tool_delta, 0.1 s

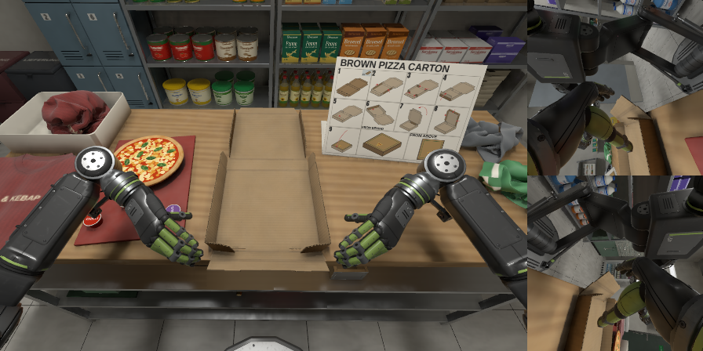R 178 474 238, -71 69 12, -31 -15 -94, 96, tips 15 -12 123, 21 105 124, 4 106 125, -12 107 121, -28 103 103. L -158 473 242, 71 69 11, -29 15 95, 96, tips 15 12 123, 21 -106 124, 4 -107 125, -12 -107 122, -28 -103 103. Base. Head 0 49. Camera 577, 0 75 66, 100 0 0

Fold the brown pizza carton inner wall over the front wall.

R504507497494499483499t500500500i500500501m500500499r499500500l500502499 L504494496506499517499t500500500m499500501r499500500l500498499 B500500500 E501499
